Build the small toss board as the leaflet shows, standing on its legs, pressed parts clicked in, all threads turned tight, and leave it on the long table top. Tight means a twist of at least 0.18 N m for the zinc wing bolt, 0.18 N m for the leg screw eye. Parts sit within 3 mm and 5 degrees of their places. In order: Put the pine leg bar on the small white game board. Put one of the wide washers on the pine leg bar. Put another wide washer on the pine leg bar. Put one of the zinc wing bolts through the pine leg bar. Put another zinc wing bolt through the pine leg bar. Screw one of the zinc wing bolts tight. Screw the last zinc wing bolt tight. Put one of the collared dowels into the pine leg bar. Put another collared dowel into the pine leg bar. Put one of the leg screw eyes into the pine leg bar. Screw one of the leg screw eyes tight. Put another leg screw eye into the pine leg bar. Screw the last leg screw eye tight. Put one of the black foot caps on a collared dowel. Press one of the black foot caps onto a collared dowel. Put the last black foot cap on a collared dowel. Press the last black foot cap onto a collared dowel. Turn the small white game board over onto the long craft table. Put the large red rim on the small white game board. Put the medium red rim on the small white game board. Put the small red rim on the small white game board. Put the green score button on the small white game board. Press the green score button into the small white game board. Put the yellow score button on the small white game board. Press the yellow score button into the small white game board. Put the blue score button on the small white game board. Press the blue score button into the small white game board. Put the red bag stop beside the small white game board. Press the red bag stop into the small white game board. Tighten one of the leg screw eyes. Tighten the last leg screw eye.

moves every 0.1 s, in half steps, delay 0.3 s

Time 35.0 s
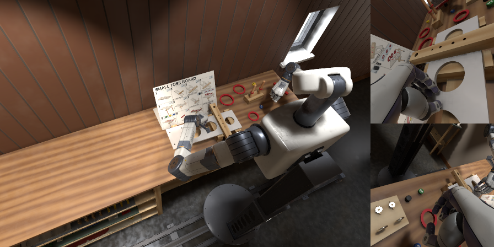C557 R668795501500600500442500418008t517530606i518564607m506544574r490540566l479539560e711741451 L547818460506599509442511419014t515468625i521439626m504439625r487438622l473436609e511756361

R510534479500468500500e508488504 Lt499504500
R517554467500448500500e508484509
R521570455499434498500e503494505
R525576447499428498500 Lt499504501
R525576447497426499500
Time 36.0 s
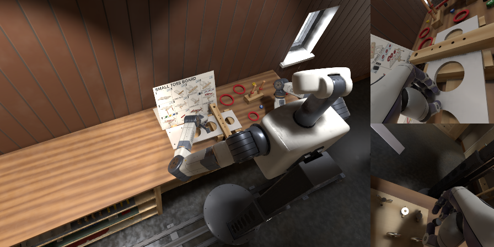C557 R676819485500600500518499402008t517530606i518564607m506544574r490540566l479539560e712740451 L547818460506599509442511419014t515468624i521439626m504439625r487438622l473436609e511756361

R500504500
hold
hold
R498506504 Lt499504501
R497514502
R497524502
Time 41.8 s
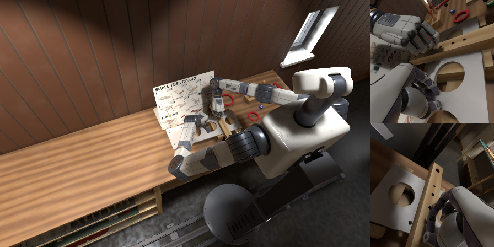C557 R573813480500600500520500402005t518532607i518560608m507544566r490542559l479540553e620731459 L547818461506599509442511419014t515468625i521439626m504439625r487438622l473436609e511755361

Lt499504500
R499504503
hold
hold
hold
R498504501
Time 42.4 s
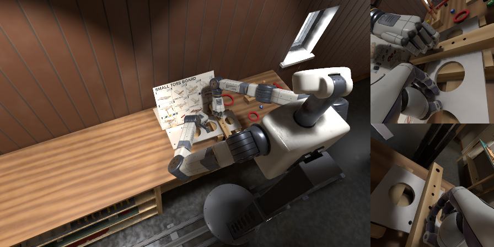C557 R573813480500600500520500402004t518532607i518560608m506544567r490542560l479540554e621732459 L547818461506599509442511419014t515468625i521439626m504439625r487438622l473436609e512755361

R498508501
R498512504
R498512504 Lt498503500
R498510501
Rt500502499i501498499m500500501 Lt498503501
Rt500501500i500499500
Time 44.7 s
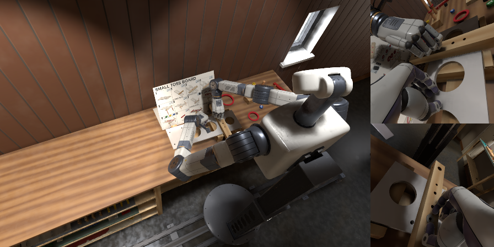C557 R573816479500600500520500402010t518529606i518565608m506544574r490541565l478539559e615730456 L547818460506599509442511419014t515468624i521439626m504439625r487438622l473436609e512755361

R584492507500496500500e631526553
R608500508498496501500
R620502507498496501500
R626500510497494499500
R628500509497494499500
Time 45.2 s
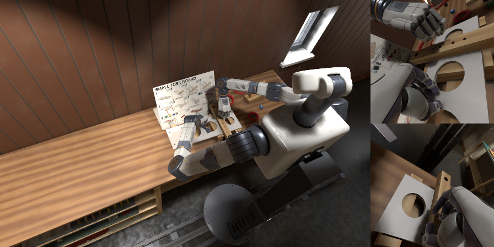C557 R586813480501600501522500403009t518530606i518564608m506544574r490540566l479539559e637736466 L547818460506599509442511419013t515468624i521439626m504439625r487438622l473436609e511756361

R626502510499494498500
R626502510500494500500e615484500
R629502510e612476498
R631502509497496499500
R628502509497494499500
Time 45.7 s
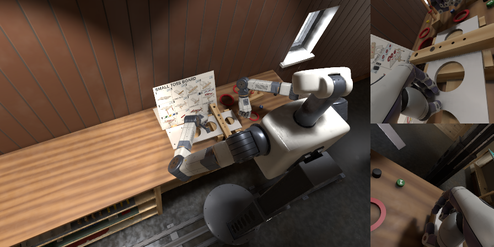C557 R619812481500600500527500404008t518530606i518564608m506544574r490540566l479539559e672738470 L547818461506599509442511419014t515468624i521439626m504439625r487438622l473436609e512755361

R626500510499494498500
R628506509499494498500
R625516508
R619530510499496498500
R615544510500494500500
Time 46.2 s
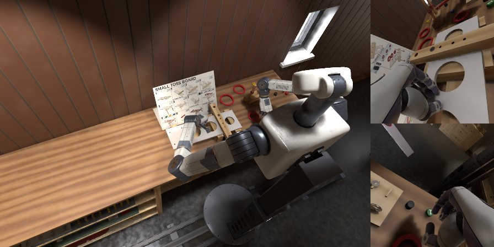C557 R653812483500600500531500405008t518530606i518564608m506544574r490540566l479539559e699731467 L547818460506599509442511419014t515468624i521439626m504439625r487438622l473436609e512755361

R602550509
R578542506499496498500
R548526504
R522512505
hold
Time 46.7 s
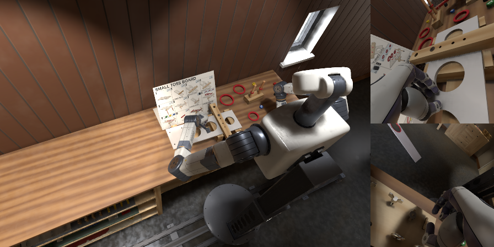C557 R682821484500600500535500406008t518530606i518564608m506544574r490540566l479539559e714727460 L547818460506599509442511419014t515468624i521439626m504439625r487438622l473436609e512755361

hold
R497508502 Lt499503501
R497516502
R498526501
R498532501
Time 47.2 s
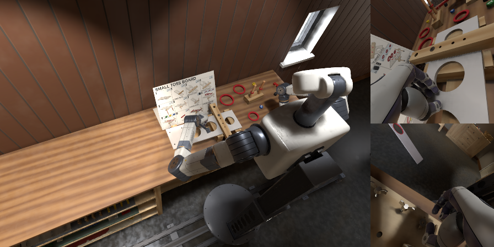C557 R687824484501600500536499407008t518530606i518564608m506544574r490540566l479539559e715727459 L547818460506599509442511419014t515468624i521439626m504439625r487438622l473436609e512755361

R497534502
R497530502e485510503
R498522501
R499514503
R499510503
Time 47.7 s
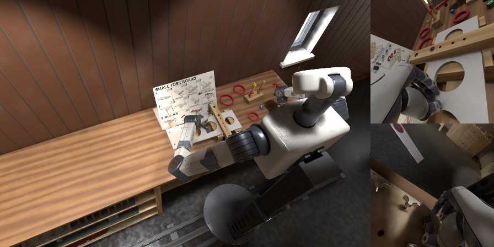C557 R687831484501600500536499407008t518530606i518564608m506544574r490540566l479539559e712731459 L547818460506599509442511419014t515468624i521439626m504439625r487438622l473436609e511755361

hold
R498504504
Rt499504500i500495500
hold
hold
Rt500499500i500499500
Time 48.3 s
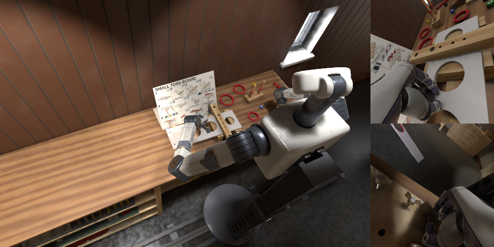C557 R687833484501600500536499407008t518530606i518564607m506544574r490540566l479539559e710732460 L547818460506599509442511419013t515467624i521439626m504439625r487438622l473436609e512755361

Rt500501499i500498499m500500499r500500499l500500499
Rt501502498i501496498m500500497r500500497l500500497
hold
Rt501503499m500500497r500500497l501500497
Rt500503499m500500497r500500497l501501498
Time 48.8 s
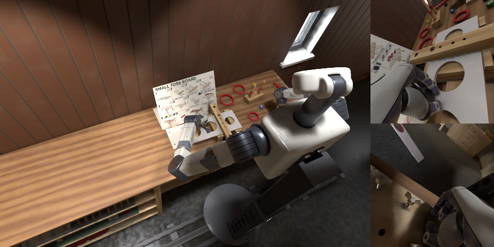C557 R687833484501600500536499407005t517532606i518560607m507544574r490540566l479539559e710732460 L547818460506599509442511419013t515467624i521439626m504439625r487438622l473436609e512756361

Rm500500497l500501498
Rm500500497r500500497l500500498
hold
Rm500500497r499501498l500501498
R498500504
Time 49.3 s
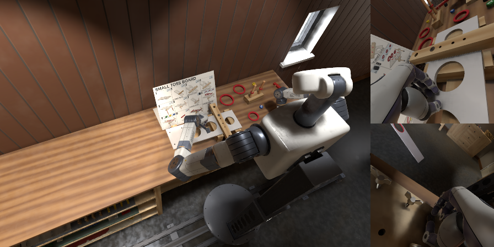C557 R687833484501600500536499407004t518532606i518560607m507544569r491540561l479540555e710732460 L547818460506599509442511419013t515467624i521439626m504439625r487438622l473436609e512756361

R498494504
R499488503m500501499r500501499
R494480502
R486474500
R465462494500502500500t499502499i500497499m500500501r500501500
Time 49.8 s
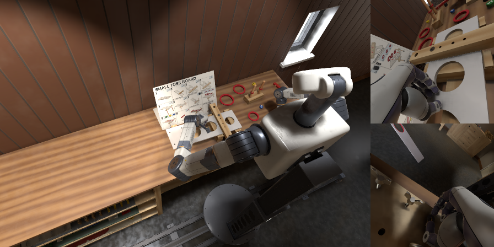C557 R687832484501600500536499407004t518532606i518560607m507544565r490541558l478541553e710732460 L547818460506599509442511419014t515468624i521439626m504439625r487438622l473436609e512756361

R435446485500504500500m500500502r500500501l500500501
R412438479500504500500r500500502
R399436478500504500500t500501499m500499502l500499502 Lt499504500
R391452474498504501500
R383472472497506499500t500502499e451518523
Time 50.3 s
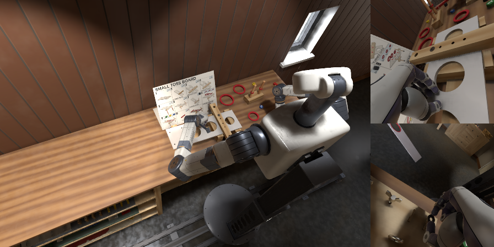C557 R677822482500600500534500406005t517532606i518560608m507544566r490542558l478541553e713728460 L547818461506599509442511419014t515468624i521439626m504439625r487438622l473436609e511755361

R376490469497506499500e434528524
R375498470500506500500t500501499e424534519
R374502468500506500500e418536514 Lt499503501
R372502470500506500500e412534512 Lt499502502
R375502470498504501500m500500501r500500501
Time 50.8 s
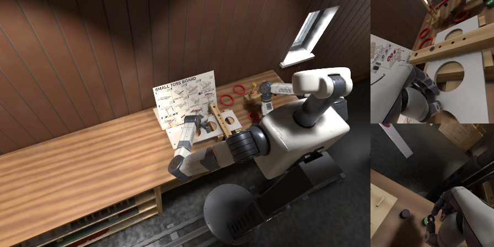C557 R648813474501600500530500405004t517532606i518560608m507543567r490542560l478540554e703731465 L547818461506599509442511419014t515468623i521439626m504439625r487438622l473436609e511756361

R375502470498504501500
R375502470500506500500
R375502470501506502500
R375502470501506502500
R375502470
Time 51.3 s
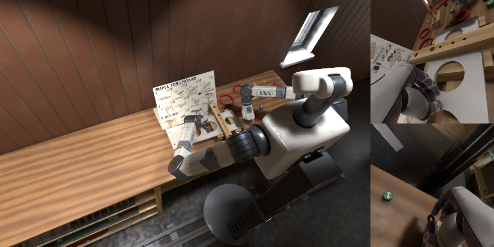C557 R616813466501600499526499403004t518532606i518560608m507543568r490542560l478540555e680740468 L547818460506599509442511419013t515467625i521439626m504439625r487438622l473436609e511756361

R393502472500504500500
R419502479
R450502490
R478502500501502502500
Re501494504
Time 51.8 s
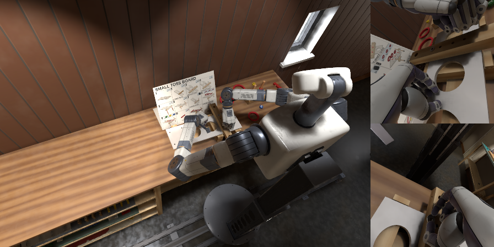C557 R586813458501600500521499402004t518532606i518560608m507543568r490542561l478540555e653744465 L547818460506599509442511419013t515467625i521439626m504439625r487438622l473436609e511756361

hold
Lt498503500
hold
R498506501
R501508502 Lt498503501
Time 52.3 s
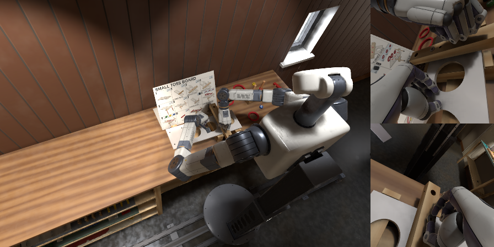C557 R582813457500600500520500402004t518532606i518560608m507543568r490542561l478540555e647743464 L547818461506599509442511419014t515468625i521439626m504439625r487438622l473436609e511756361

R501512502
R502514503
R499512503
R498508504i501498499
Rt500501500i500499500
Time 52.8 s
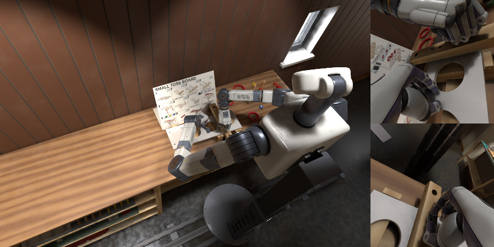C557 R582815457500600500520500402004t518532606i518560608m507543568r490542561l478540555e647744463 L547818460506599509442511419014t515468624i521439626m504439625r487438622l473436609e511756361

Rt500499500i500501500
R499502503t500496501i499503500
Rt500496500
Rt500498500i500503500m500500503r500500502l500500502
Ri500502500m500500504r500498503 Lt499503501
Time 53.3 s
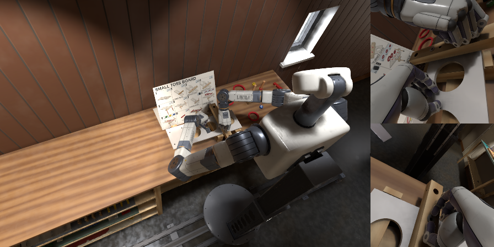C557 R582816457500600500521500402005t518532606i518561608m507543568r490542561l478540555e647744463 L547818460506599509442511419013t515468624i521439626m504439625r487438622l473436609e511756361

Rm500500505r500498503
Rr500499503l500500502
hold
hold
R498498504r500500501l501500501
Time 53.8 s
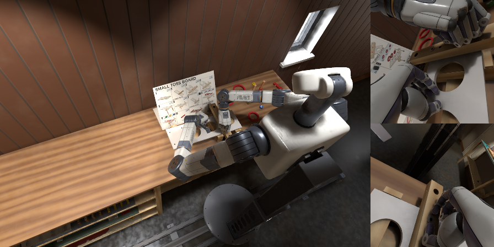C557 R582816457500600500520500402010t518529607i518565608m507543573r490540564l478540557e647744463 L547818460506599509442511419013t515468624i521439626m504439625r487438622l473436609e511756361

R497494502m500500501
R497484502
R499474503l500499501
R499464503
R499460503
R498466504
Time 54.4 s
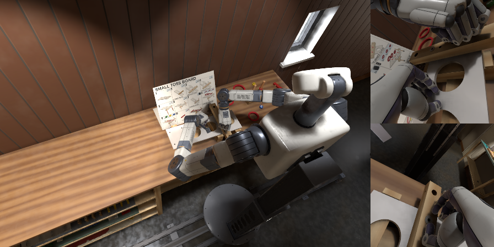C557 R582813457500600500520500402010t518529607i518565608m507543574r490540566l479540559e647744463 L547818460506599509442511419013t515468624i521439626m504439625r487438622l473436609e511756361

R498476504
Lt499503501
R499498503
hold
hold
